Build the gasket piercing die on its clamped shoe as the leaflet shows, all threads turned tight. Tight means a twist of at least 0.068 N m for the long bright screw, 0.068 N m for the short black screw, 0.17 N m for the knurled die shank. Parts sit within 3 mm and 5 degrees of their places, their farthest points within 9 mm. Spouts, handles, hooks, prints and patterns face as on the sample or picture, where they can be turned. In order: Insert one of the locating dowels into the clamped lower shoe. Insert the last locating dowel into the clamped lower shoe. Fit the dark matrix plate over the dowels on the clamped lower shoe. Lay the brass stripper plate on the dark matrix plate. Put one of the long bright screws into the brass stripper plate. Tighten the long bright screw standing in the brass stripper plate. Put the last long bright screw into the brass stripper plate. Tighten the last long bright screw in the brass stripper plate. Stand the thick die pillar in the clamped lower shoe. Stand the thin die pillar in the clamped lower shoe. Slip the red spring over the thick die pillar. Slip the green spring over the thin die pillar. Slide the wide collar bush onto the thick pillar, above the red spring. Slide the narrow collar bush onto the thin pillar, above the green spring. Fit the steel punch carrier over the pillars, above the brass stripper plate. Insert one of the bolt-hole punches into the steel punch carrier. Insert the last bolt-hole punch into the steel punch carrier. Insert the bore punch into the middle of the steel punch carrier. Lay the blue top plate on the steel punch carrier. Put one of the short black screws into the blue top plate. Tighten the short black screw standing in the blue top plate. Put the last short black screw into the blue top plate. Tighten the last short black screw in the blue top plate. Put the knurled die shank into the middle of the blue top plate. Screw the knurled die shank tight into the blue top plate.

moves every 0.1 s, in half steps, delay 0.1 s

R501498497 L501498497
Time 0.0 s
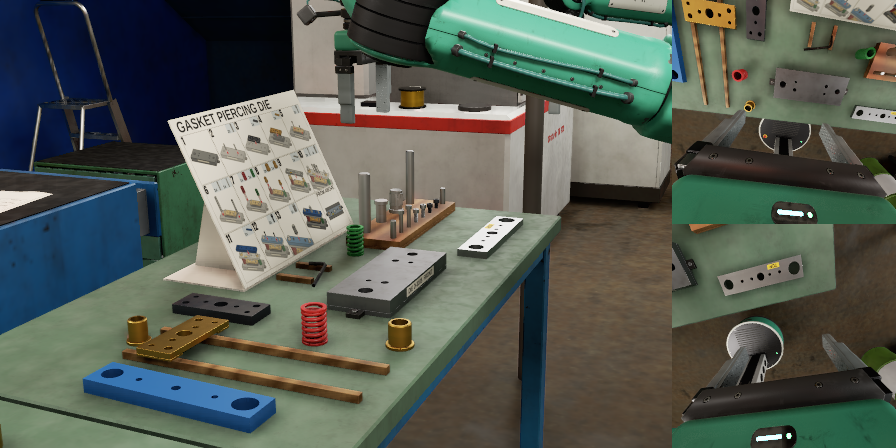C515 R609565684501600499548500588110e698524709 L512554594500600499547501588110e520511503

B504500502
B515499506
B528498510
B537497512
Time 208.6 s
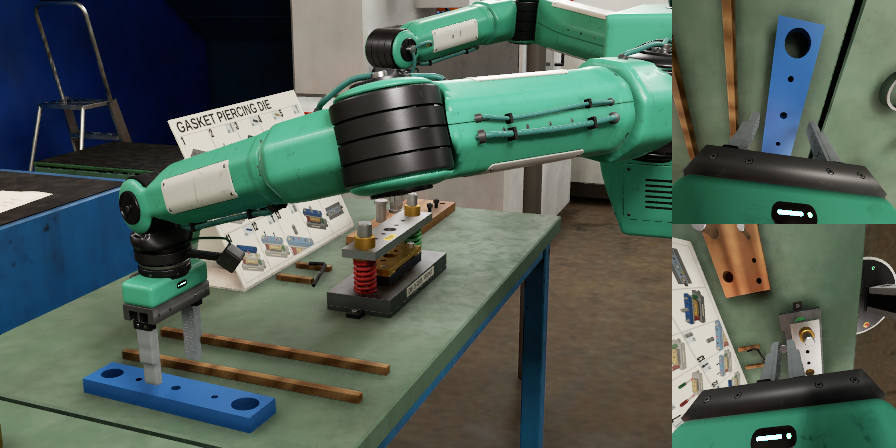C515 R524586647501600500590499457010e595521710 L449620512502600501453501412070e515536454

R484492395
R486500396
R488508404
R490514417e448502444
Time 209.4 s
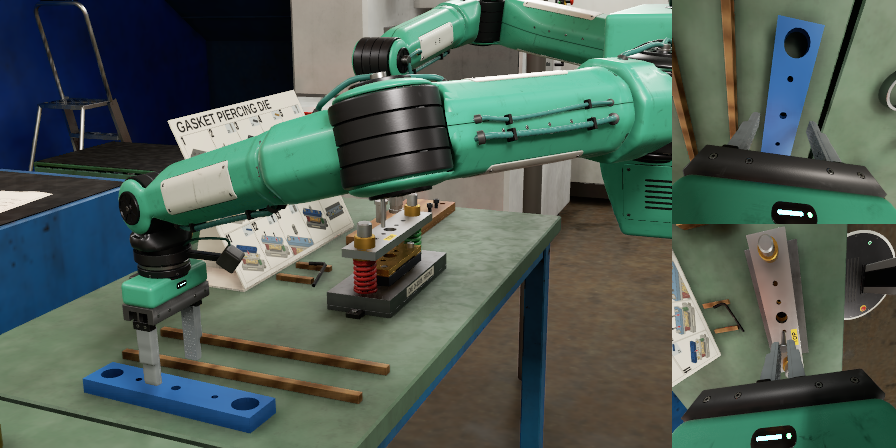C515 R518589611501600500590499457010e571519688 L449620512502600501453501412070e515536454

hold
hold
R503504501501500502500
R503512501
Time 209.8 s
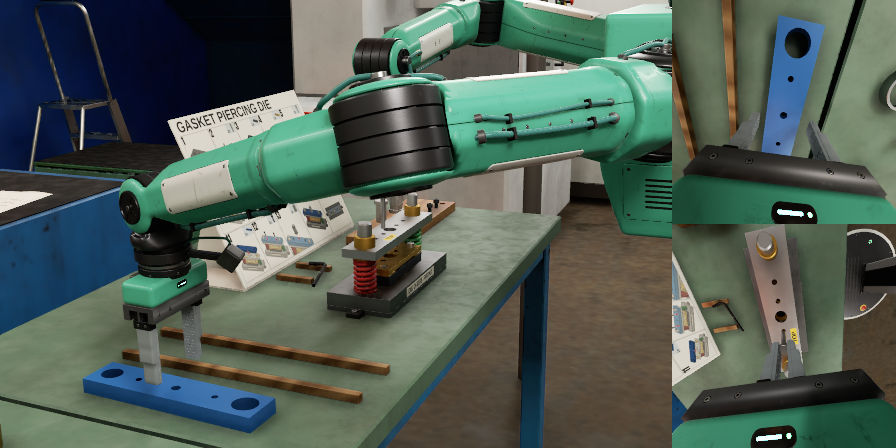C515 R518589611500600500590499457010e571520687 L449620512502600501453501412070e515536454

R504514502
R502510503
R501506502
R503502501
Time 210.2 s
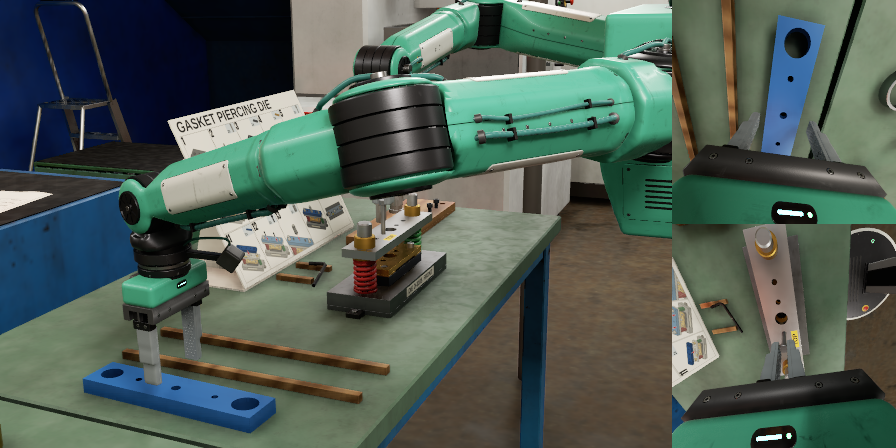C515 R518592611500600500590500457010e571521687 L449620512502600501453501412070e515536454

hold
hold
R503512501
R503528501
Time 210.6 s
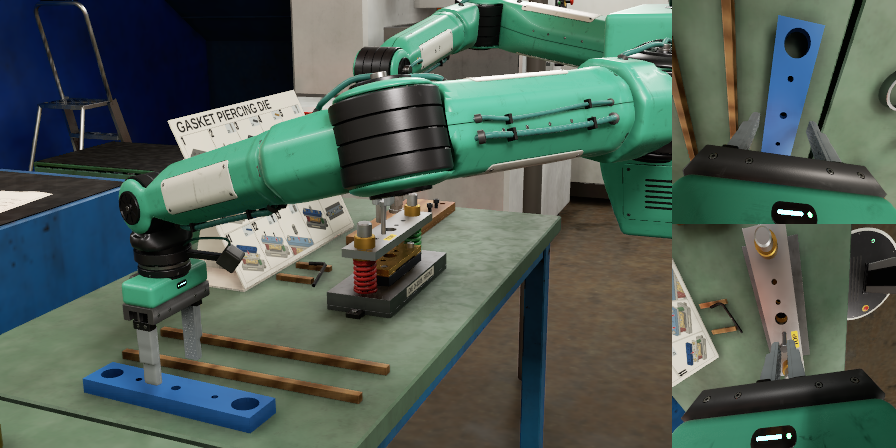C515 R518592611500600500590500457010e571521687 L449620512502600501453501412070e515536454

R501540502
R501540502
R503530501
R503520501
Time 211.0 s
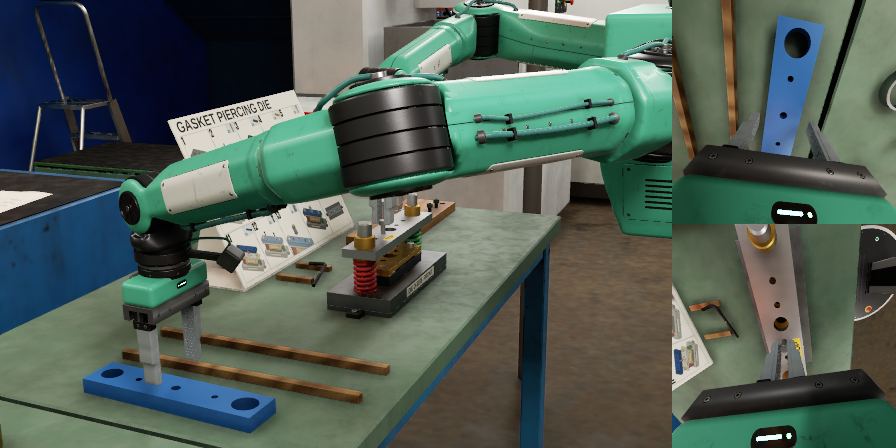C515 R518601611500600500590500457010e570526687 L449620512502600501453501412070e515536454

R503514501
R503510501
R503506501
hold
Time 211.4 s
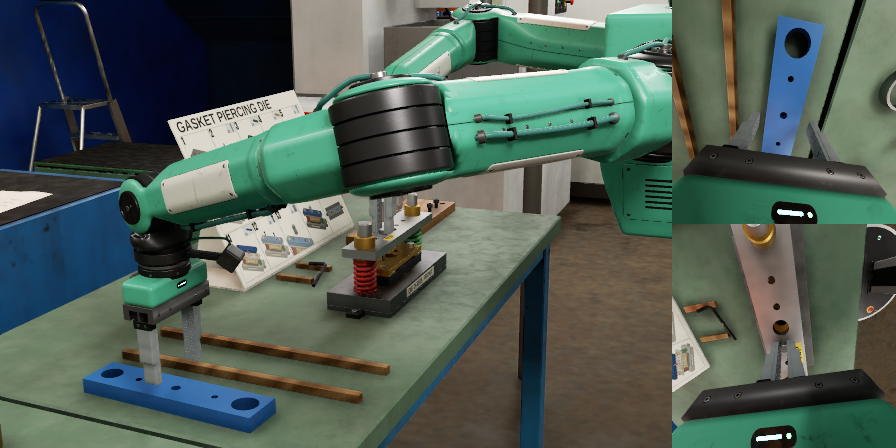C515 R518604611500600500590500457010e569528687 L449620512502600501453501412070e515536454

hold
R503498501
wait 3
R503498501500500500511
hold
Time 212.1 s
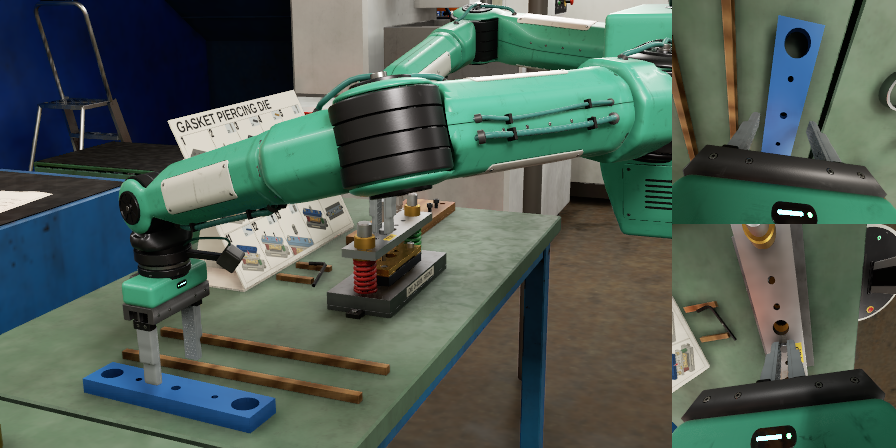C515 R518604611500600500590500457014e569528687 L449620512502600501453501412070e515536454

hold
hold
R503494501
R503482501
R505466511500500500505
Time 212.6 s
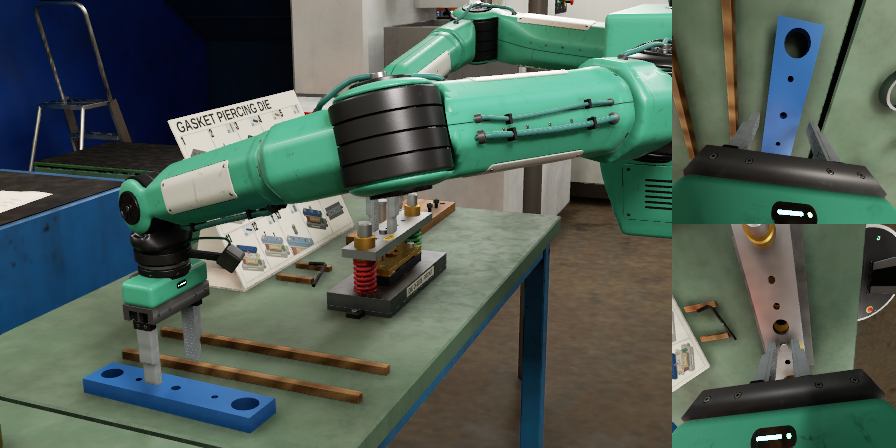C515 R518604611500600500590500457021e569528687 L449620512502600501453501412070e515536454

R511448534
R515442562
R519458586
R524478600
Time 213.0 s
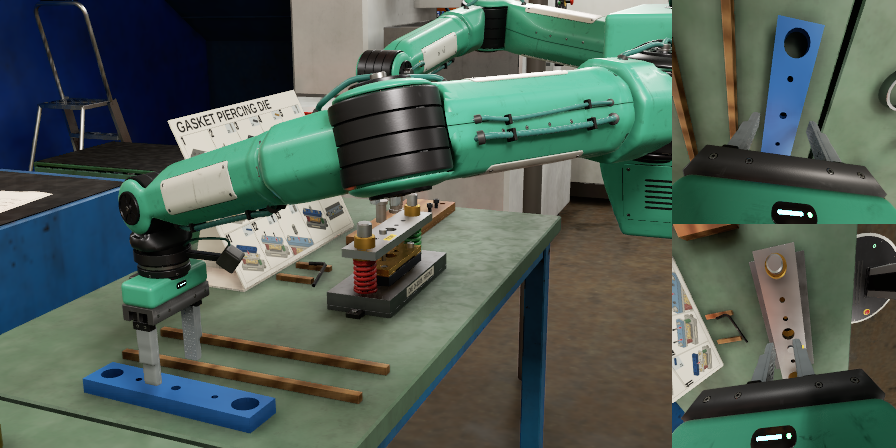C515 R520593621500600500590500457026e575523693 L449620512502600501453501412070e515536454

R523492605
R522500604e566502555
R523506602
R523508602
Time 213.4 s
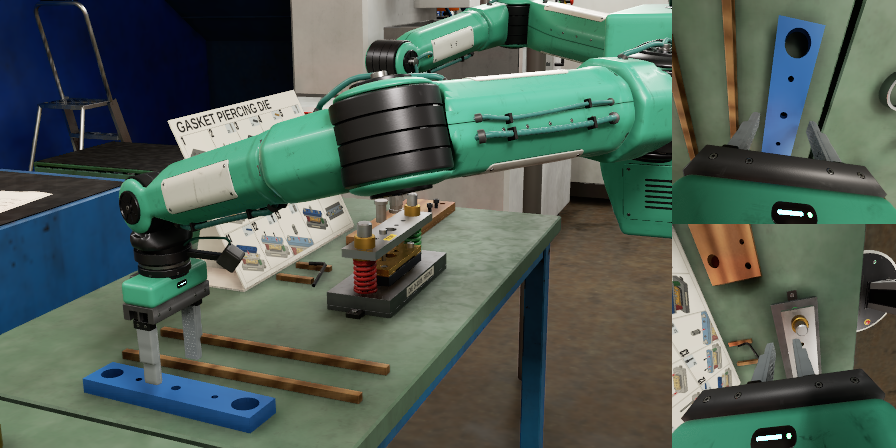C515 R525592644500600500590500457026e590523707 L449620512502600501453501412070e515536454

R522512604
R522518604
R522522601e560516532
R521524599e557514527
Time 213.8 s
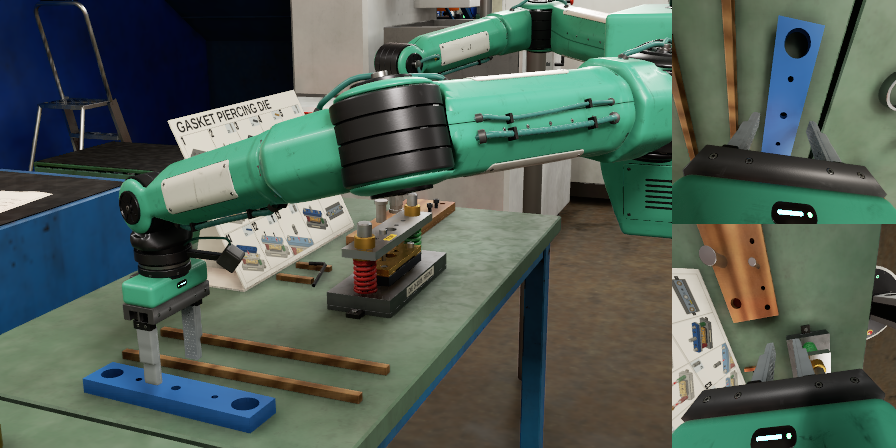C515 R529595664500600500590500457026e606526717 L449620512502600501453501412070e515536453

R519528600e554516524
R520534595e547520519
R518536584e539520515
R515534565
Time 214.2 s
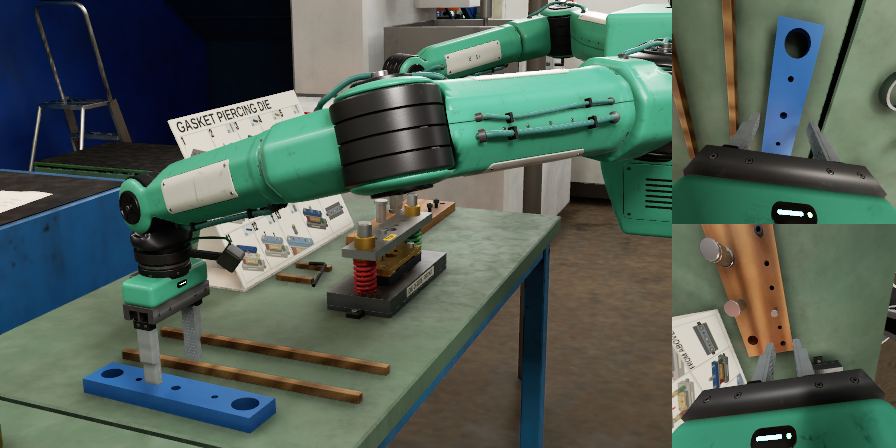C515 R534603689500600500590500457026e619530722 L449620512502600501453501412070e515536453

R510526539
R505516518
R502508506
hold
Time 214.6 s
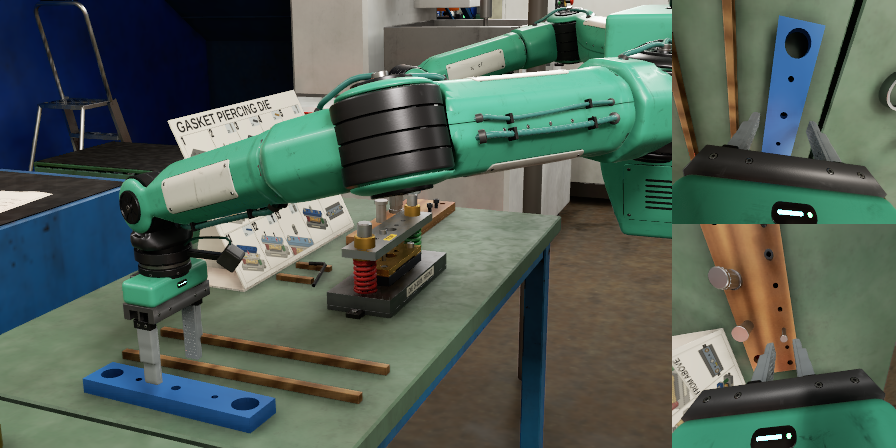C515 R535608696500600500590500457026e623533724 L449620512502600501453501412070e515536453

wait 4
R502498499
hold
R502498499
hold
hold
R503512501
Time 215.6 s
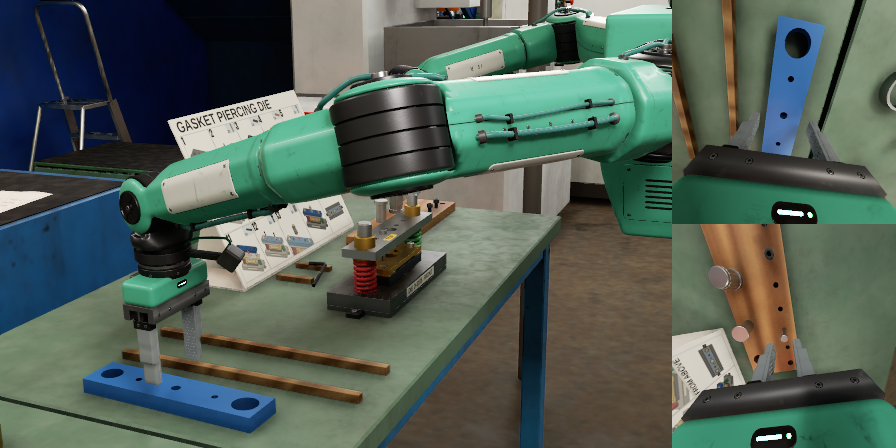C515 R535608696500600500590500457026e623533723 L449620512502600501453501412070e515536453

R503524501
R503528501
R502526499
R502520499498500501500
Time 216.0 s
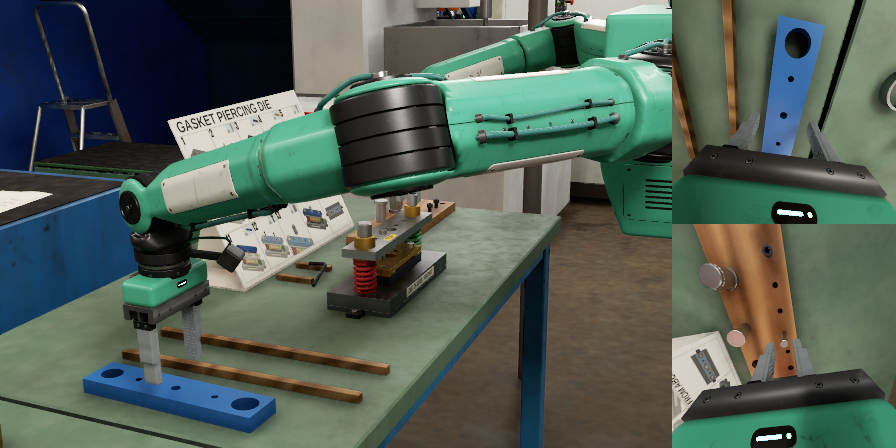C515 R535613696501600500590500457026e622535723 L449620512502600501453501412070e515536453

R503512501
hold
hold
R502500499500500500474
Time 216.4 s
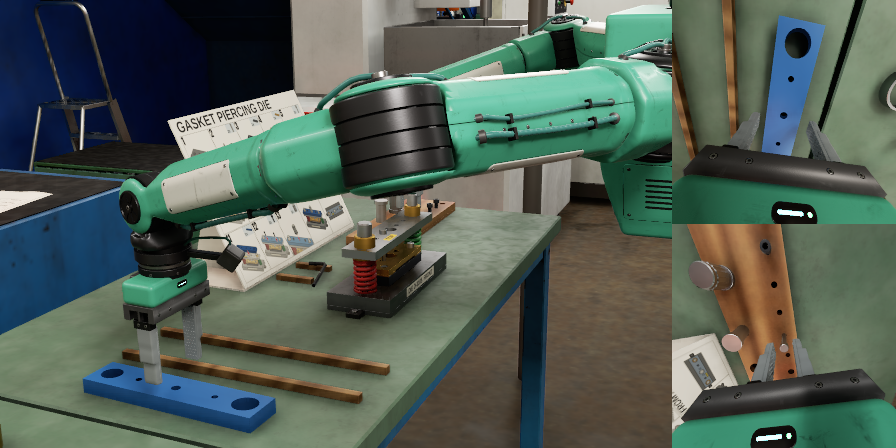C515 R535616696500600500590500457026e622536723 L449620512502600501453501412070e515536453

hold
hold
hold
hold
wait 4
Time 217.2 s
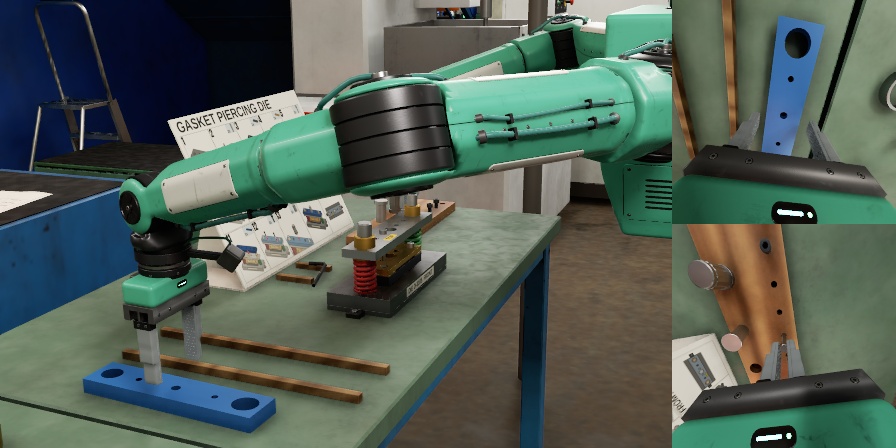C515 R535616696500600500590500457010e622536723 L449620512502600501453501412070e515536454

R503500501
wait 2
R503480501
R502458496
R500436478
R496422459e483462492
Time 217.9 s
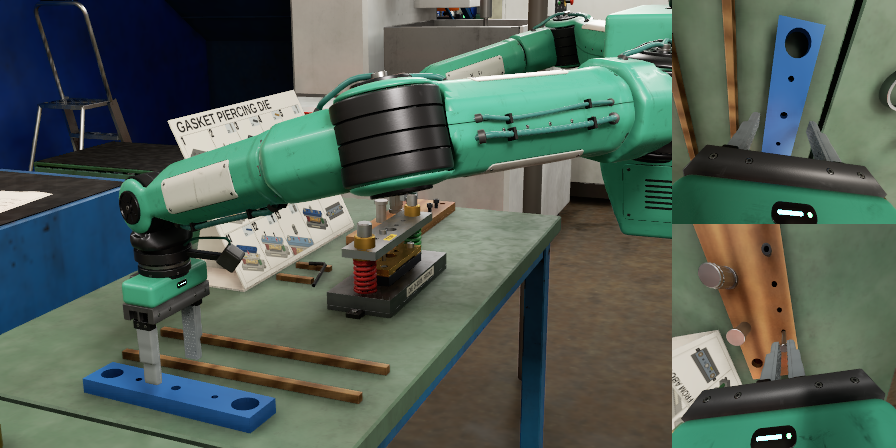C515 R535610695500600499590500457010e623535724 L449620512502600500453501412070e515536454

R494424441
R492432431
R491438422
R490442417
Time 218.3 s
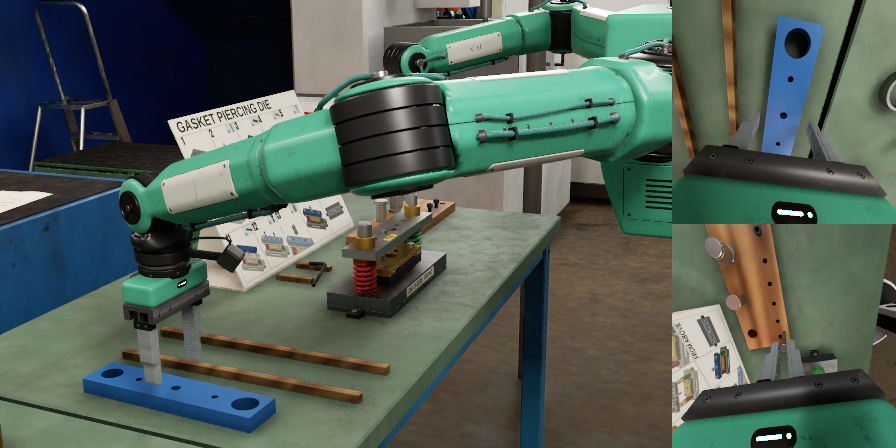C515 R533594682500600500590500457010e619527722 L449620512502600501453501412070e515536454

R492448416
R491452415
R490458410e442472467
R490466406e438470462
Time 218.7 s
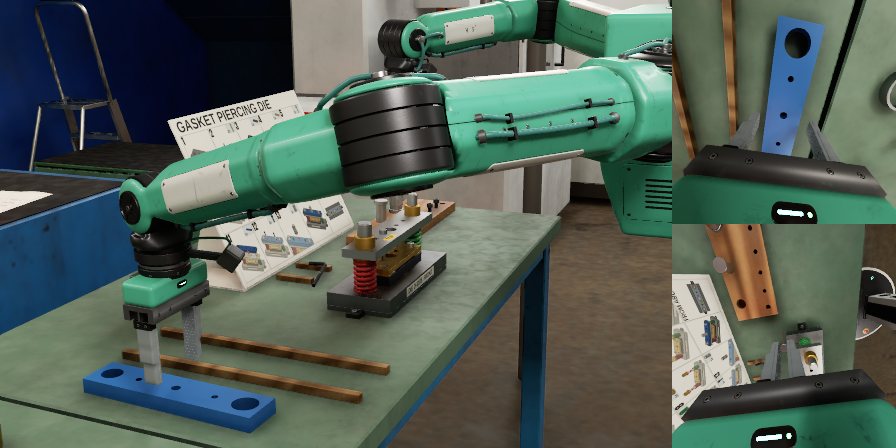C515 R530583663500600500590500457010e609521717 L449620512502600501453501412070e515536454

R488476404e436478459
R488486404e438484458
R488502404
R490518410
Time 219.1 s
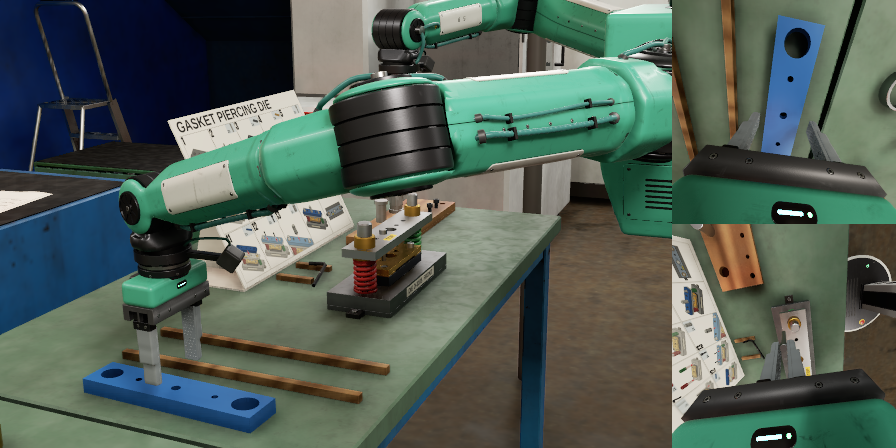C515 R527579641500600500590500457010e595516708 L449620512502600501453501412070e515536454

R491534426
R494542444
R498538465
R500524483
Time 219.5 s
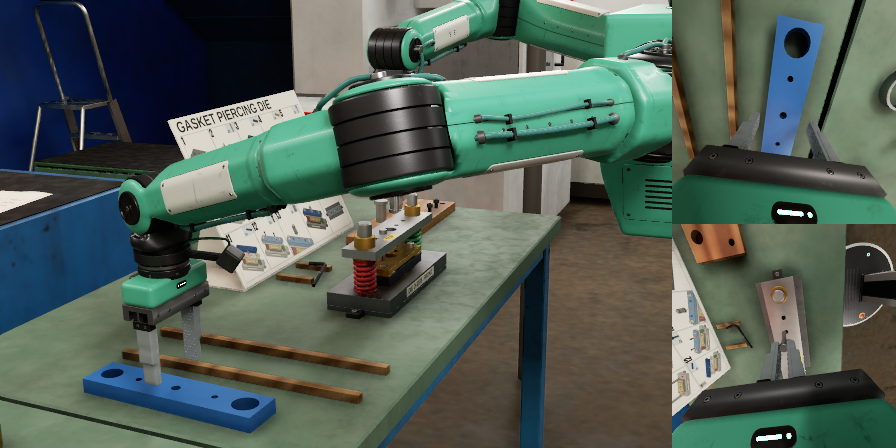C515 R525586626501600500590499457010e583518699 L448620512502600501453501412070e515536454

R501510494
hold
hold
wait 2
R504498502
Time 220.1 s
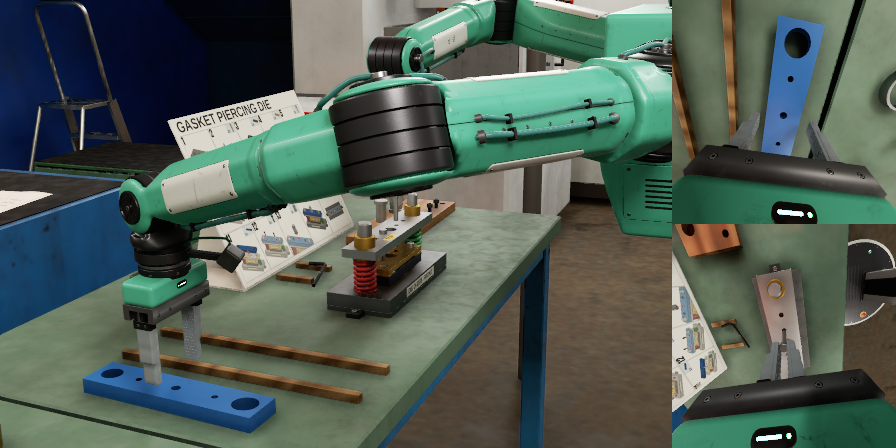C515 R524589624500600499590499457010e580520698 L449620512502600501453501412070e515536454

hold
R504498502
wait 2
R503506501
R503512501
R503514501
